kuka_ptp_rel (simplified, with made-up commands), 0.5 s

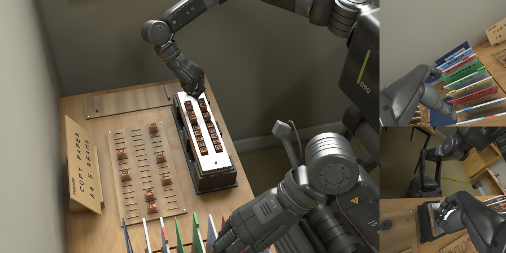R joints 94 60 -108 75 -53 93 58, 410 -382 94, 0 0 -100, -68 73 0, 15, tips 16 32 124, 23 62 126, 5 61 125, -10 43 56, -22 42 50. L joints 78 37 -40 97 52 -105 37, 551 229 325, -1 0 -100, -100 0 1, 96, tips 15 12 123, 21 -106 124, 4 -106 125, -13 -107 122, -28 -104 102. Torso joints 282. Base. Camera 777 508 1015, -25 -61 -75, -93 37 1

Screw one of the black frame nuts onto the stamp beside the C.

R: PTP_REL {A1 0.10, A2 17.96, A3 1.21, A4 19.18, A5 -3.60, A6 -33.46, A7 47.88}
R: GRIP(0.0)
R: SET_thumb({thumb_x -0.2, thumb_y 0.8, thumb_z -0.9})
R: SET_index({index_x 0.3, index_y -1.3, index_z -0.4})
R: SET_middle({middle_x 0.4, middle_y -0.3, middle_z -0.2})
L: PTP_REL {A1 0.00, A2 -0.05, A3 -0.04, A4 -0.16, A5 -0.04, A6 0.08, A7 -0.08}
